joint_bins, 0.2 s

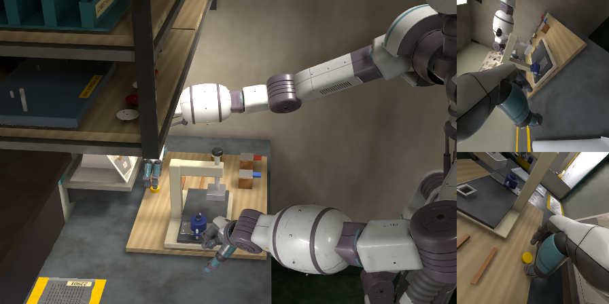R joints 62 28 -28 40 76 -77 -85, 834 -375 75, 6 -1 -100, 30 95 1, 56, tips 22 20 153, 30 96 155, 6 96 155. L joints 86 50 -102 96 111 -21 -80, 717 135 151, 49 -12 -86, 6 99 -10, 43, tips 21 -15 153, 21 -102 155, 8 -55 93. Torso joints 553. Base. Camera 864 1218 1137, -15 -84 -52, -99 17 2

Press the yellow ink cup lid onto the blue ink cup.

128 127 128 125 128 129 126 115 128 130 128 128 126 128 128 127 128 128 128 128 128 128 128 128 93 128 128 128 128 128 128 128 128 128 128 128 128 128
